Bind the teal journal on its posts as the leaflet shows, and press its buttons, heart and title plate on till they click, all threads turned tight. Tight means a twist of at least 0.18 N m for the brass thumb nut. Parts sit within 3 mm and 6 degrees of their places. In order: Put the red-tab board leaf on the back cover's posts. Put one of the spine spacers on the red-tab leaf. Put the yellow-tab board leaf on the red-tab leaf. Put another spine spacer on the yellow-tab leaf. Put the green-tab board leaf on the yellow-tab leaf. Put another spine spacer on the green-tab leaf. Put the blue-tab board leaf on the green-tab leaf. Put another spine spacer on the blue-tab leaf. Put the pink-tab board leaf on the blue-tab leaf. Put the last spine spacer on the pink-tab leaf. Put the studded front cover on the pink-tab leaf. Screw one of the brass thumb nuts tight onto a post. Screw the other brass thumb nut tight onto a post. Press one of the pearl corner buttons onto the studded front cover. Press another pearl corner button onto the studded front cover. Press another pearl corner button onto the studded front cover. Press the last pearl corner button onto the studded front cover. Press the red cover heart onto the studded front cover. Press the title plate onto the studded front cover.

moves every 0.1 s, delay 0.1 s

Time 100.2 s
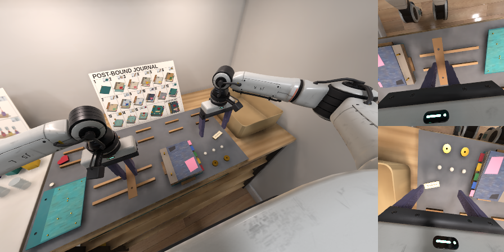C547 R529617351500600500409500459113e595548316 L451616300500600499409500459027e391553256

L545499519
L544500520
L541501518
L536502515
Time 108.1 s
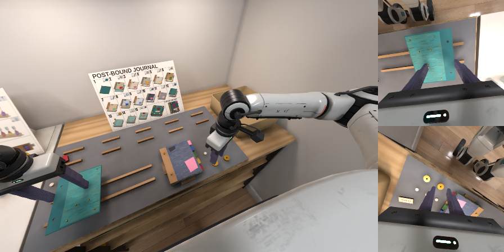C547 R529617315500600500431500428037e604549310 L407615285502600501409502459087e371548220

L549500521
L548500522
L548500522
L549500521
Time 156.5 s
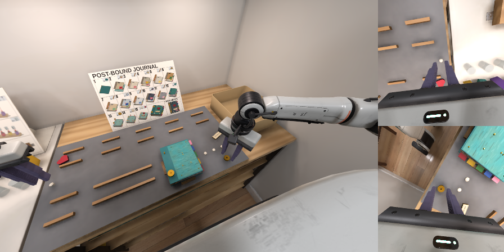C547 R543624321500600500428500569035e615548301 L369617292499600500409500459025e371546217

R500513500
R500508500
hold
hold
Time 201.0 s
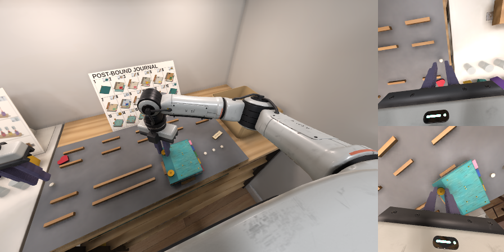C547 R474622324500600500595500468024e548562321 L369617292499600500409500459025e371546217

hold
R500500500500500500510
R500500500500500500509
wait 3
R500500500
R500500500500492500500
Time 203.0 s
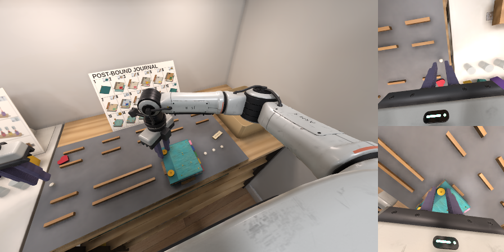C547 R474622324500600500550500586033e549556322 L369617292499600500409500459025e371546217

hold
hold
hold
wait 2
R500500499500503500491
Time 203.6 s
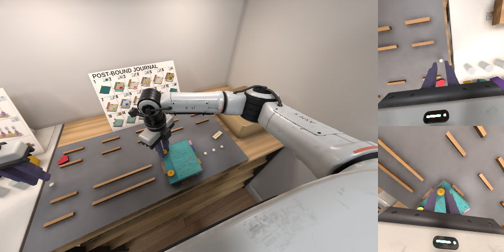C547 R474622324500600500550500587024e549556322 L369617292499600500409500459025e371546217

R500500499500517501500
R500500499499532501500
R500500499499538500500
R499500500500540500500
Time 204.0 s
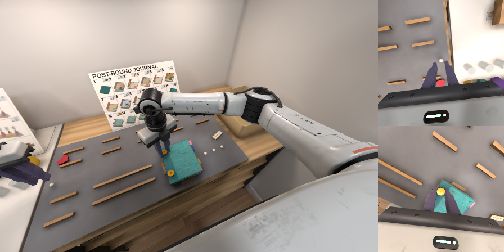C547 R474622324500600500579500561025e549557322 L369617292499600500409500459025e370546217

R499500500500540500500
R500500499499539500500
R499500499500538501500
R499500500500536501500
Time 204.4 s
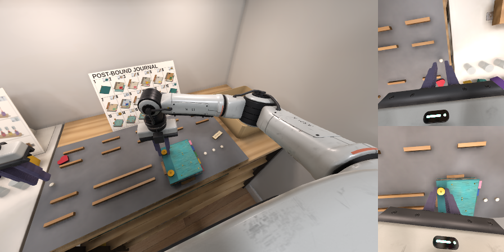C547 R474622323500600500600500506025e549560321 L369617292499600500409500459025e371546217

R499500500500523500500
hold
hold
hold
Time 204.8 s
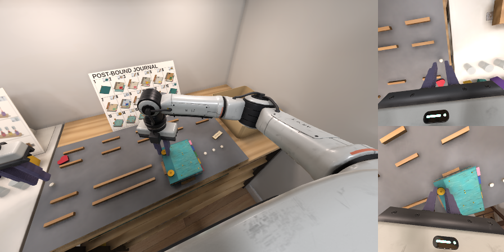C547 R474622324500600500599500486025e549560321 L369617292499600500409500459025e370546217

hold
R500500500500516501500
R500500500499533501500
R500500501499538500500
R500500501500538500500
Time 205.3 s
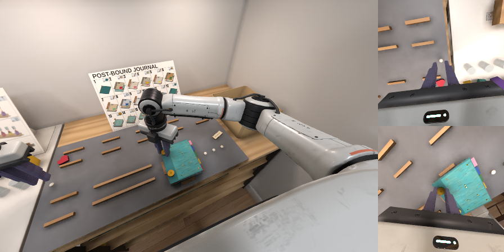C547 R474622324500600500587500450024e549562320 L369617292499600500409500459025e371546217

R500500500500538500500
R500500500500539500500e498510496
R500500500500539500500
R500500500500537500500
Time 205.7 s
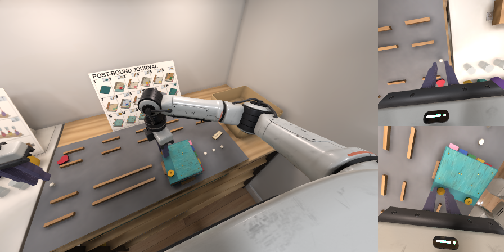C547 R474622324499600500545500411025e548566319 L369617292499600500409500459025e371546217

R500500500500523500500
hold
hold
hold
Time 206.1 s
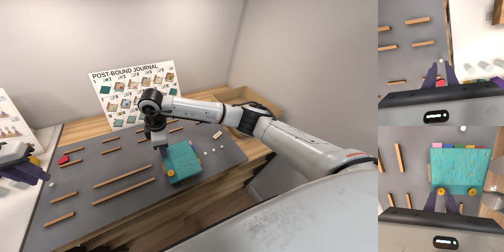C547 R474622324500600500526500403023e548567319 L369617292499600500409500459025e371546217

hold
R500500500500500500500 L500509500
L500518500
L500520500500500499500
L500518500
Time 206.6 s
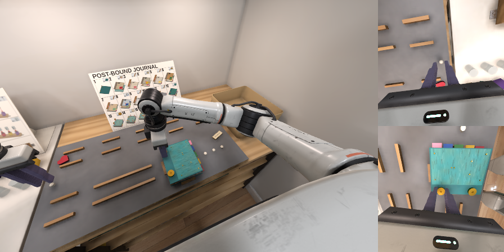C547 R474622324500600500526500403023e548567319 L369623292500600500409500459025e371548217

L500516499
L500513500
L500508500
hold
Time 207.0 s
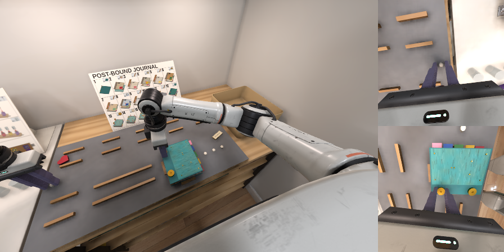C547 R474622324500600500526500403023e548567319 L369629292500600500409500459025e371550218

hold
R500500500500500500511 L499500500500500500481
hold
hold
hold
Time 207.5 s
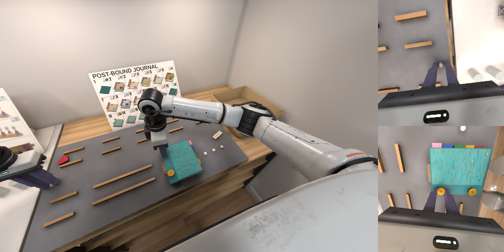C547 R474622324500600500526500403023e548567319 L369629292500600500409500459023e371550218

hold
hold
hold
hold
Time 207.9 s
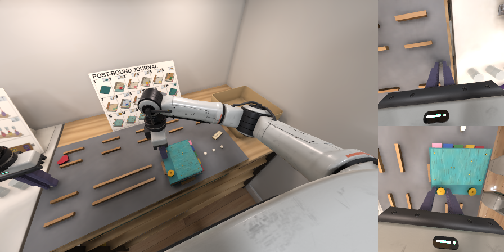C547 R474622324500600500526500403034e548567319 L369629292500600500409500459012e371550218

R501489500500499500500 L502487500
R505480501500498500490 L505474502
R517484502500494500500 L518470507
R531494504500490499500 L533474512
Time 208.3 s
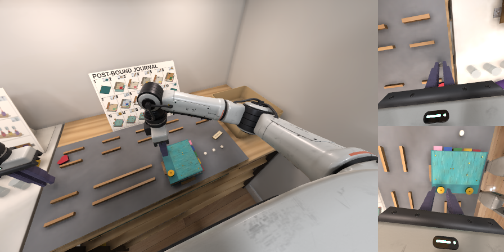C547 R476617324499600501529501404034e549565320 L371622293500600501409500459012e371548217

R541499507499486500500 L544484516
R547501508499484500500 L548494518499500500500e506498525
R549502507500483500500 L549499519
R549503507500483499500 L549500519
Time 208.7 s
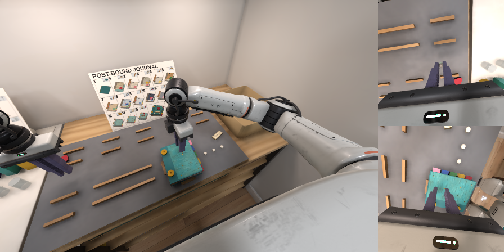C547 R497616327499600500552501415024e571564320 L393616301500600500409500459012e374547229

R549502507500483499500 L549501518
R548502507500483499500 L549501519
R547503507500484499500 L550500519
R544502507499485499500 L549500519
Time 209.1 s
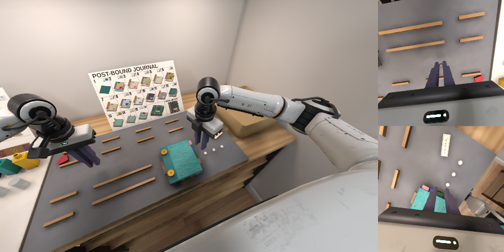C547 R519617331500600501572501431024e591561315 L415616310500600499409500459012e380549243

R535501505499488500500 L549500519
R524501503500492500500 L549500519
R512501502500496500500 L549500519
L549500519
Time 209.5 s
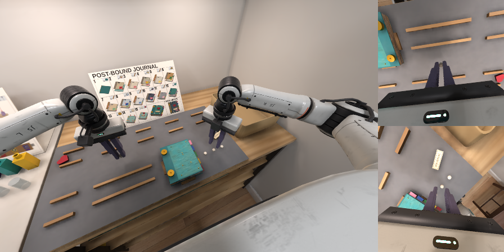C547 R530617332499600500581501441024e601558310 L437616318500600499409500459012e392550258

R500500500500500499500 L549500519
R500500500 L549500519
L549500519
L549500519
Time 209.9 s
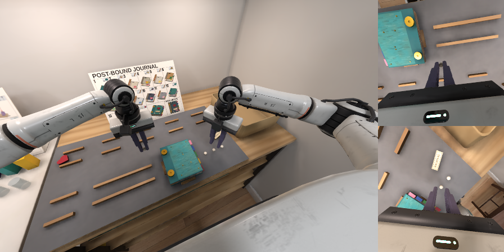C547 R530617332500600500581500441024e601558310 L459616327500600499409499459012e409550271

L546501518
L541502516
L531504512
L520505507
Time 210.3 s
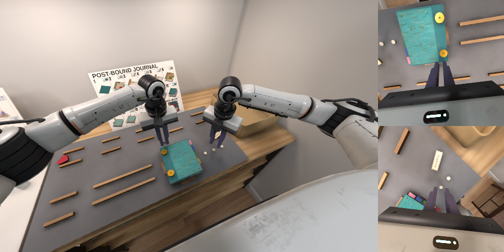C547 R530617332500600500581500441024e601558310 L476617334500600499409499459012e426550278

L510504503
hold
hold
hold
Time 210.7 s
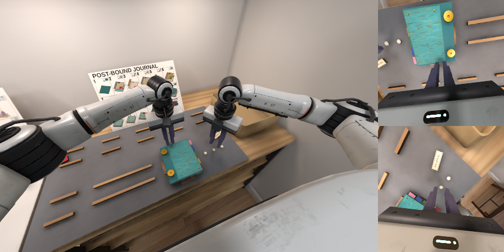C547 R530617332500600500581500441024e601558310 L479618335500600500409500459012e429550279

hold
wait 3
L502503495
L504506490
L503505493
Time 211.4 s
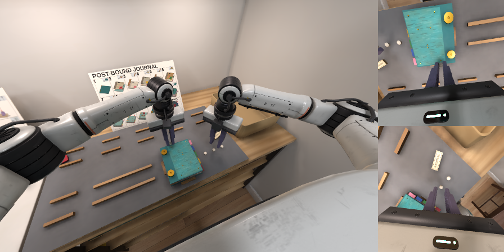C547 R530617332500600500581500441024e601558310 L480619333500600500409500459012e428551279

hold
L500503500
L500505499
L500506500
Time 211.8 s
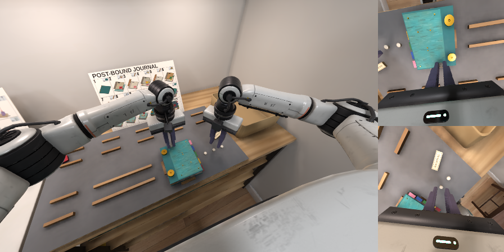C547 R530617332500600500581500441024e601558310 L480620332500600499409500459012e428552278

L500506501
L500509501
L500511501
L500512501
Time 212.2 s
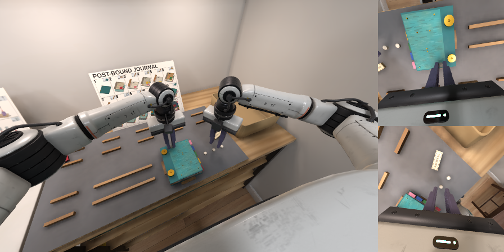C547 R530617333500600500581500441024e601558310 L480621332500600500409500459012e428552279

L500511501
L500507501
L500503501
L500501501
L500499501
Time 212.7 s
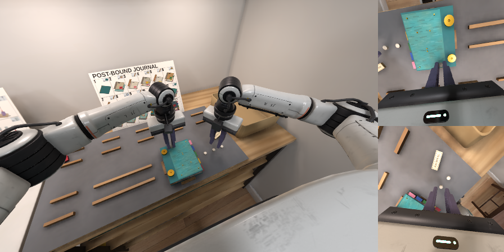C547 R530617332500600500581500441024e601558310 L480621332500600499409500459012e428552278

hold
hold
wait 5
R500509499 L500500501
R500518498 L500501501
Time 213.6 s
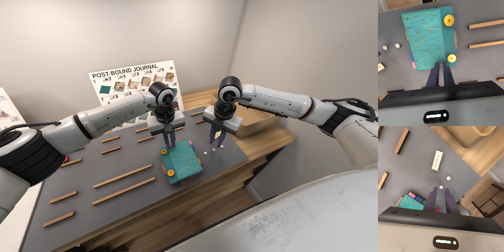C547 R530618332500600500581500441024e601559310 L480621332500600499409500459012e427552278

R500520498 L500502501
R499518500
R499517500
R500514500
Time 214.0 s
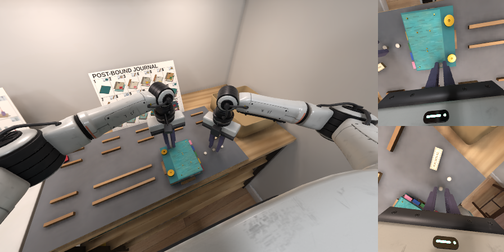C547 R530626332500600500581500441024e601562309 L480621332500600499409500459012e427552279

R500508500
hold
hold
R501500500500499500482 L500502501501500500511
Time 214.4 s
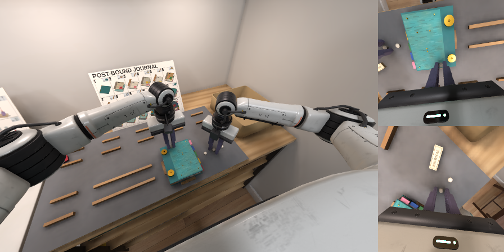C547 R530629332500600500581500441024e601562309 L480621332500600499409500459012e428552279

hold
hold
hold
hold
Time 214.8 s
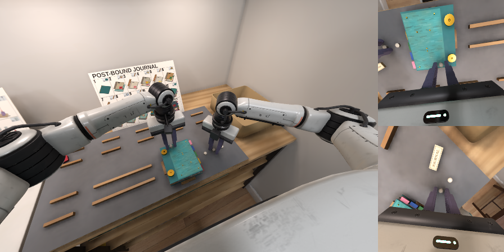C547 R530629332500600500581500442024e601562308 L480622332500600500409500459023e427552278

hold
hold
hold
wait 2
R499490500 L498489500
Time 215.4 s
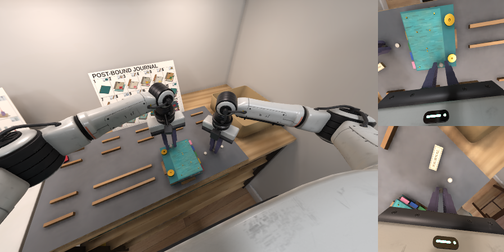C547 R530629332500600500581500442013e601562308 L480622332500600500409500459023e427552278

R499478499 L494480499500499500525
R495472493 L479483497500498500500
R489473486 L465492496499498500500
R481482476500499500500 L455498495499497500500
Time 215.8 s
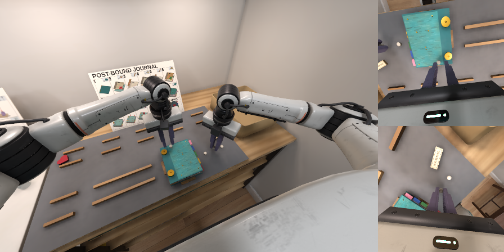C547 R528620329500600500581500442013e600560310 L473615331500600500410500457025e419549276

R475493468e482502510 L450501494500496500500
R473499464499499500500 L449501493500496500500
R473499465499498500500 L449501494499496500500e468503480
R475501468 L449501494499496500500
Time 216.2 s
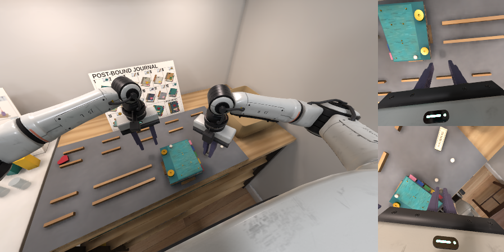C547 R518616315500600500582500443013e590562315 L452616328500600500412501452048e403550268

R478502472e476503509 L449501494500496501500
R484504479e483498507 L449501493500496501500
R490506487500499500500e489499504 L449501493500496500500
R495504493 L449501494500496500500
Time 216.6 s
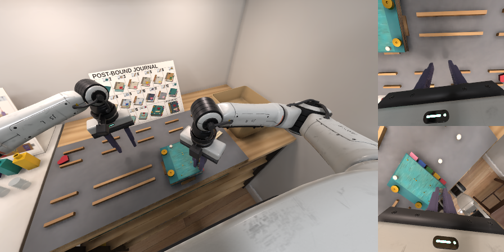C547 R509618305500600501583500444013e581563318 L429616325500600500415500447048e391550258

L449501494499496500500
L449501494499496500500
L450501494500496501500
L449501494500496501500
